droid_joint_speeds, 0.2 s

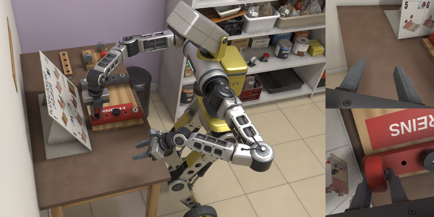R joints 81 5 -79 61 -103 94 140, 529 -3 900, 1 0 -100, -100 -8 -1, 26. L joints 103 103 -110 138 -114 37 22, 403 305 969, 73 -30 -61, -37 -93 0, 50. Torso joints 377. Base. Camera 628 1260 2169, -22 -68 -70, -97 23 8

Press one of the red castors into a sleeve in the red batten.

[0.00, -0.01, -0.01, -0.02, 0.00, 0.00, -0.01, 0.85, 0.00, 0.00, -0.01, 0.00, -0.01, -0.01, 0.00, 0.55, 0.002, 0.000, 0.000, 0.00]
